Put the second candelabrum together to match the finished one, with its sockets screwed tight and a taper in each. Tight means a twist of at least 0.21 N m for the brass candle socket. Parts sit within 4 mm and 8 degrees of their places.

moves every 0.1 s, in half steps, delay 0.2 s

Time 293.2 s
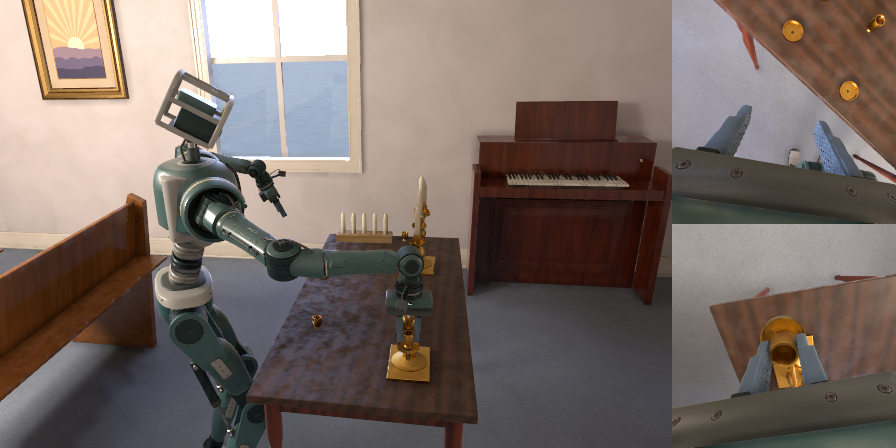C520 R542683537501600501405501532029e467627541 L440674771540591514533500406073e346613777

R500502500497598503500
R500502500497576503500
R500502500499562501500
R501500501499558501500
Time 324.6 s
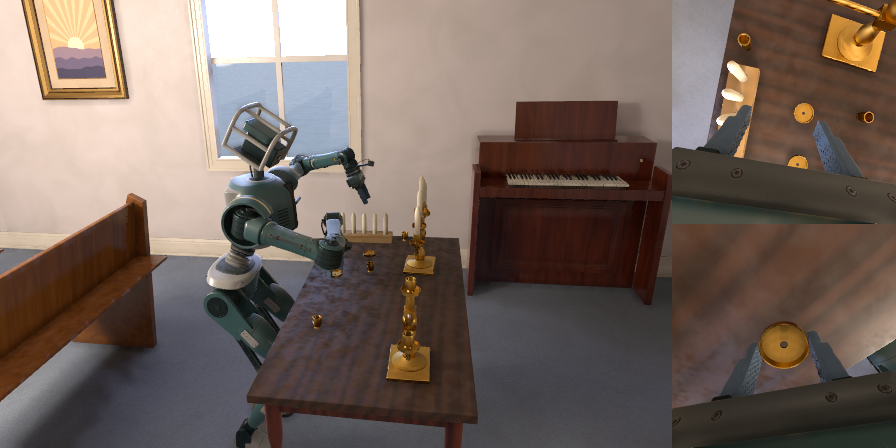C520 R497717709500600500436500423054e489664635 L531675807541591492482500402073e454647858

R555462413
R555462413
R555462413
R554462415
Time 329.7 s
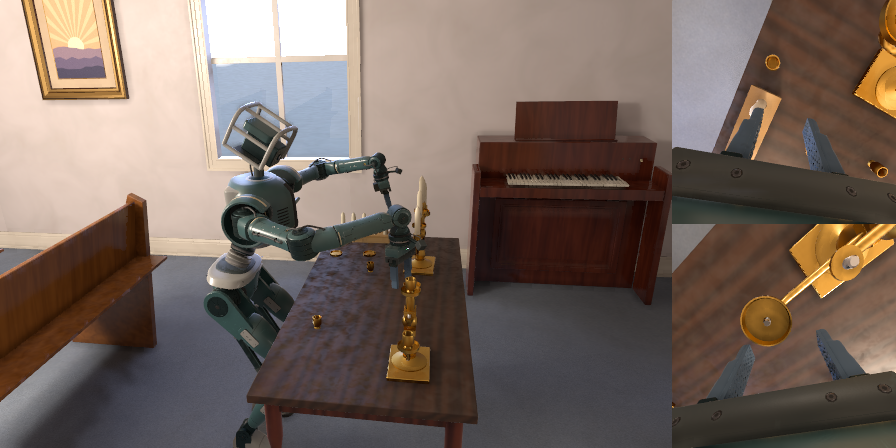C520 R540684622511599493447500415073e464645604 L562690821519598502511500401047e483651846

R397482480492476483500 L556572526497476517500
R397482480493474484500 L536584518497480514500
R398484481495474483500 L521582510497482511500
R400484483495476483500 L510564504498486510500
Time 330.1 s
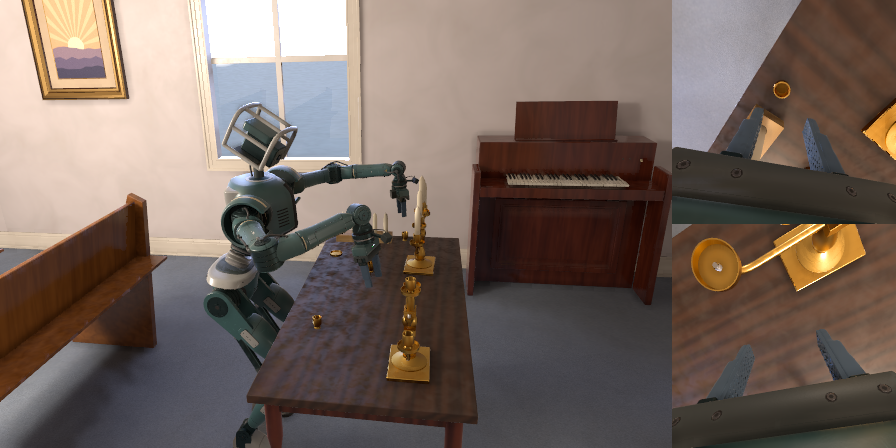C520 R520681618525596489462500408073e438647593 L574703826507600501526500403047e497654835

R410484484496476484500 L504542501500492506500
R431488489499482487500 L500520500
R456492492500488492500
R479496495 L501500501
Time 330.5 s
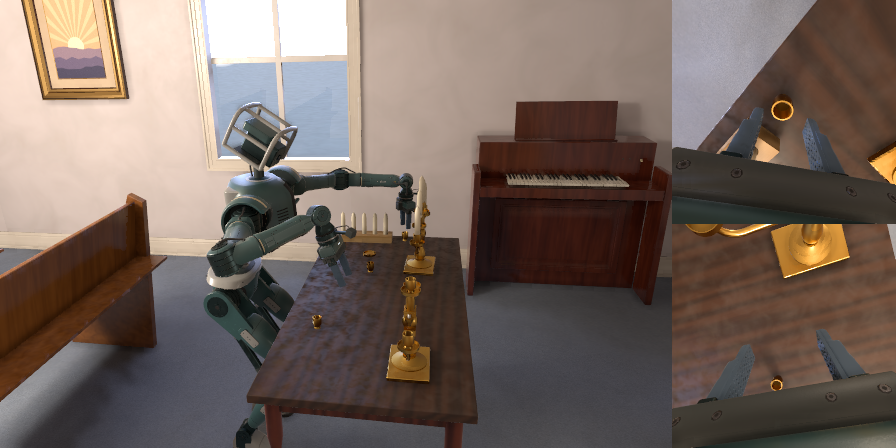C520 R498677615540591491480499402073e410647592 L575716827500600500534500406047e501657831

hold
hold
hold
hold
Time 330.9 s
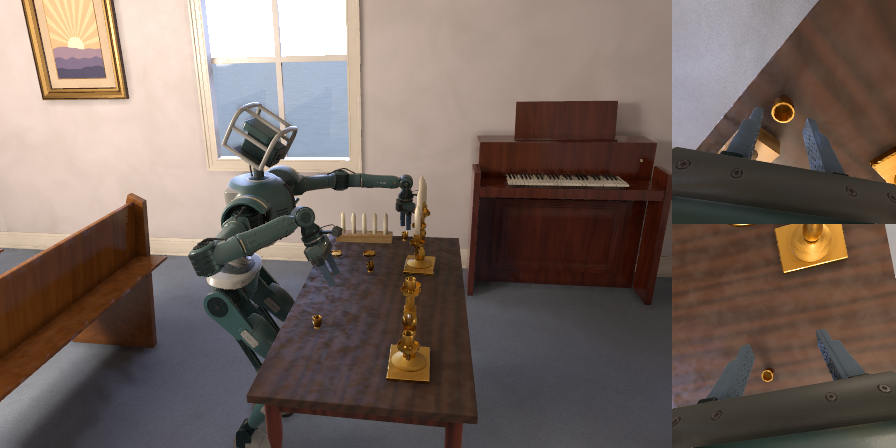C520 R496676614542591492483500402073e406647592 L575716827500600501534500406047e500657831

hold
hold
L500498500
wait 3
L499512501
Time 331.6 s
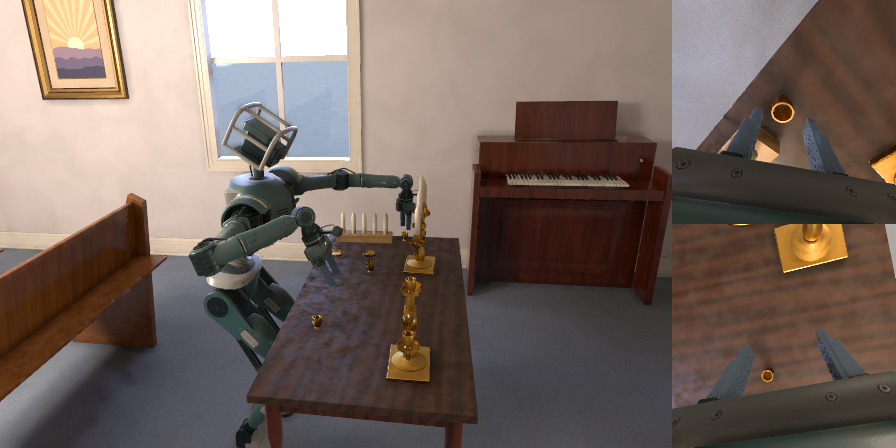C520 R496676614541591492482500402073e406647592 L575715827501600501534500406047e500657831

L497526503499498501500
L497538503
L499542499
L499536499
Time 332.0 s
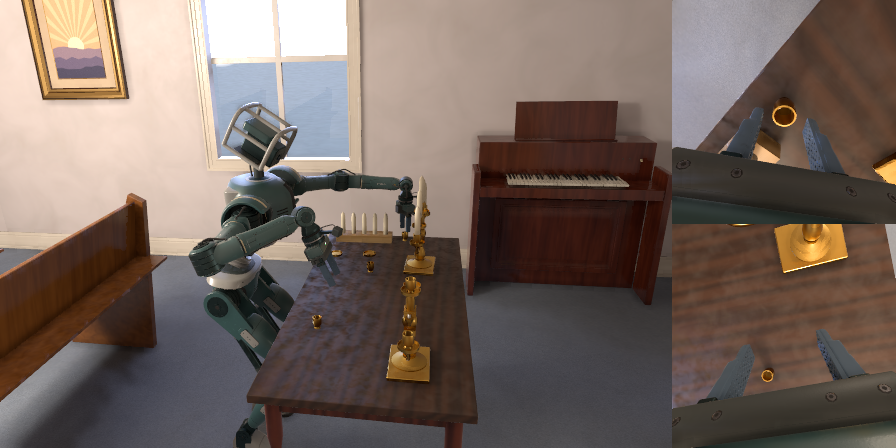C520 R496676614541591492482500402073e406647592 L575722828500600500535500406047e501659830

L500528500
L500514500
hold
hold
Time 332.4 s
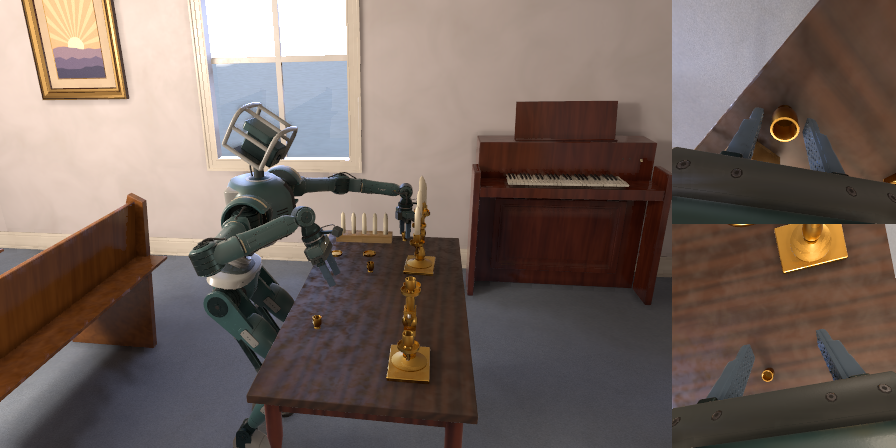C520 R496676614541591492482500402073e406647592 L575726827500600500535500406047e501662830

L500500500500500500460
L500500500500500500460
L500500500500500500460
L500500500500500500463
hold
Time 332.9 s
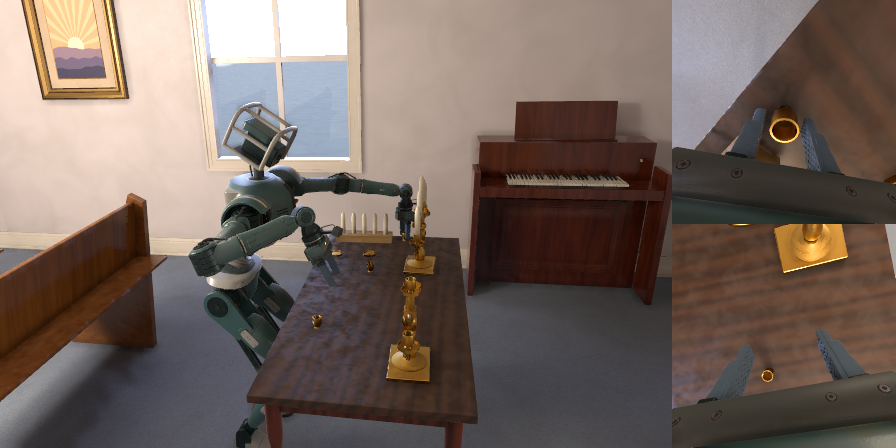C520 R496676614541591492482500402073e406647592 L575726827500600500535500406030e501662830

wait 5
L500498500
L500488500500498500500
L500470500500494500500
L494444497500488500500
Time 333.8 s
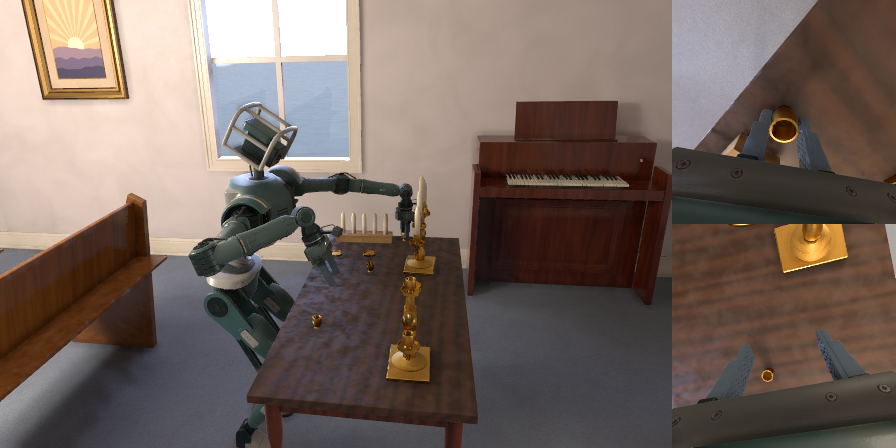C520 R496676614541591492482500402073e406647592 L575726827500600500535500406029e501661830

L487422493500482500500
L475410485500478500500
L465408478499476501500
L459410475499476501500
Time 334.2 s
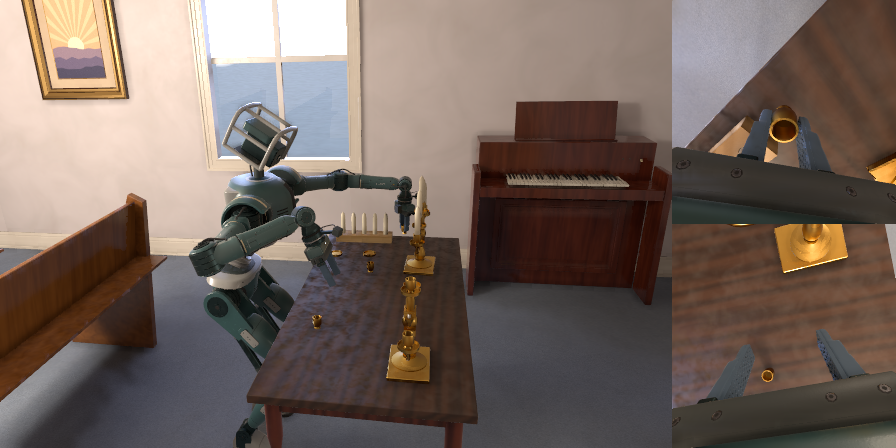C520 R496676614541591492482500402073e406647592 L572710826500600500547500412029e497656835

L457412475500474500500
L451414472500474500500
L445420469499474501500
L443430467500474503500
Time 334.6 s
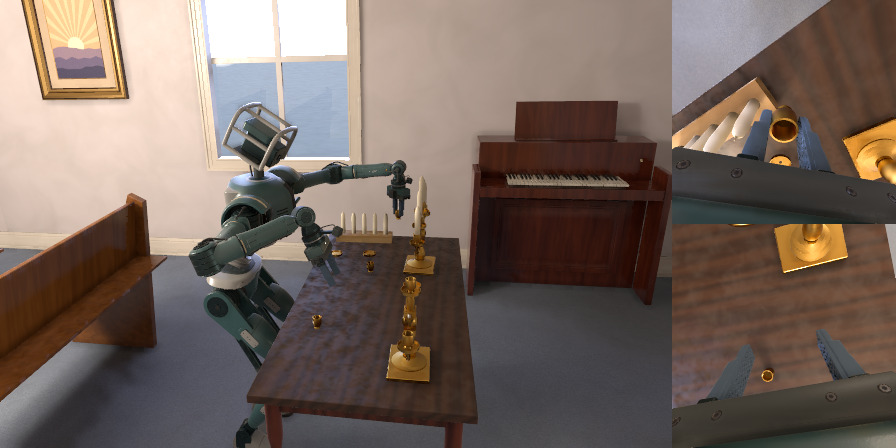C520 R496676614541591492482500402073e406647592 L562691820501600500563499422029e491650841

L444442468500478503500
L455462477499484501500
L472478485499490501500
L487490493
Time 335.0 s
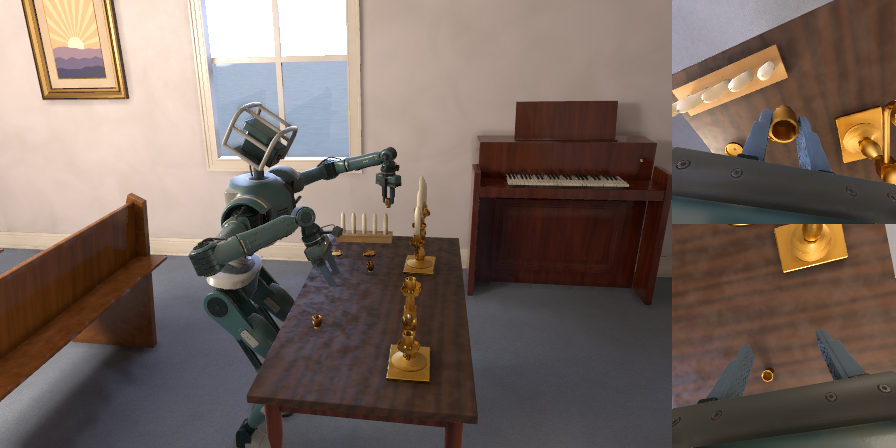C520 R496676614541591492482500402073e406647592 L551678814501600500575500434029e487647844

hold
hold
hold
B500500499
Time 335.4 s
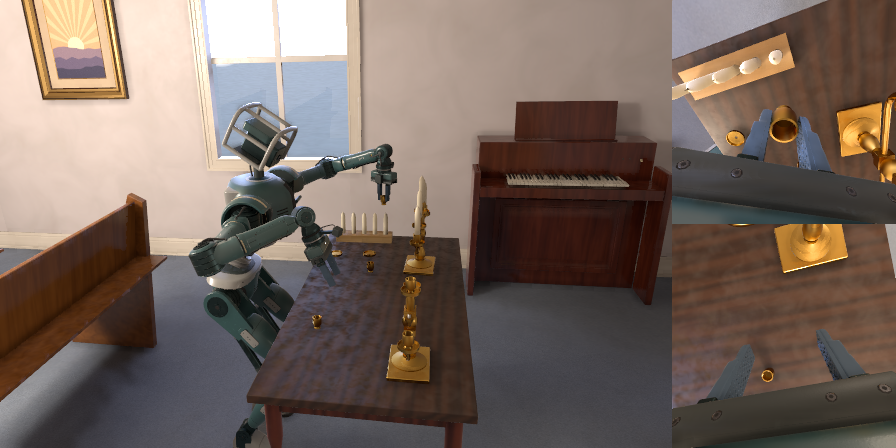C520 R496676614541591492482500402073e406647592 L549677813500600500576500435029e486647845

B500498498
B500494496
B500491494
B499488492
B499485490
